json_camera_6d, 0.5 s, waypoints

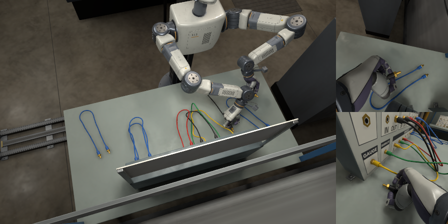R 383 86 1427, 18 72 67, -90 40 -19, 14, tips 17 26 107, 17 68 107, 6 43 74, -10 41 66, -21 39 60. L 506 -94 1416, 0 96 27, -69 20 -70, 3, tips 18 -34 106, 18 -58 108, 6 -45 62, -10 -43 55, -22 -42 51. Base. Camera 1350, 2 -39 -92
{"right": {"position": [0.383, 0.086, 1.427], "rotation": [0.405, 0.564, -0.719, -0.897, 0.398, -0.193], "gripper": 0.014, "thumb": [0.017, 0.026, 0.107], "index": [0.017, 0.068, 0.107], "middle": [0.006, 0.043, 0.074], "ring": [-0.010, 0.041, 0.066], "little": [-0.021, 0.039, 0.060]}, "left": {"position": [0.506, -0.094, 1.416], "rotation": [0.725, 0.189, -0.662, -0.689, 0.199, -0.697], "gripper": 0.003, "thumb": [0.018, -0.034, 0.106], "index": [0.018, -0.058, 0.108], "middle": [0.006, -0.045, 0.062], "ring": [-0.010, -0.043, 0.055], "little": [-0.022, -0.042, 0.051]}, "base": [0.000, 0.000, 0.000]}

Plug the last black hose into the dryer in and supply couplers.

{"right": {"position": [0.383, 0.094, 1.443], "rotation": [0.379, 0.576, -0.724, -0.911, 0.371, -0.181], "gripper": 0.015, "thumb": [0.017, 0.026, 0.107], "index": [0.017, 0.067, 0.108], "middle": [0.006, 0.043, 0.074], "ring": [-0.010, 0.041, 0.066], "little": [-0.021, 0.039, 0.060]}, "left": {"position": [0.506, -0.094, 1.416], "rotation": [0.725, 0.189, -0.663, -0.689, 0.198, -0.697], "gripper": 0.000, "thumb": [0.018, -0.042, 0.102], "index": [0.020, -0.047, 0.102], "middle": [0.007, -0.045, 0.062], "ring": [-0.011, -0.043, 0.056], "little": [-0.022, -0.042, 0.051]}, "base": [0.000, 0.000, 0.000]}
